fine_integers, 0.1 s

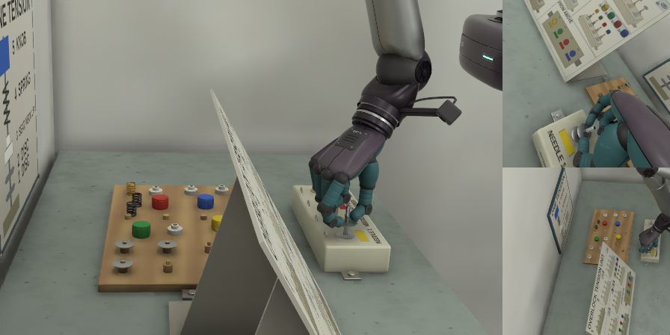R 334 118 43, 0 0 -100, 77 64 0, 10, tips 17 29 107, 18 63 108, 7 45 63, -10 43 56, -22 42 51. Base. Camera 511 1062 423, -4 -95 -30, -100 3 5
33374,11840,4276,13271,28453,18,1045,1746,2885,10674,1796,6349,10805,654,4511,6290,-991,4320,5574,-2197,4201,5080,0,0,0

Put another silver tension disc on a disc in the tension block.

33374,11820,3620,13270,28447,24,0,1738,3162,10456,1882,5797,10571,657,4436,6270,-1005,4259,5599,-2159,4203,5071,-1,-9,0
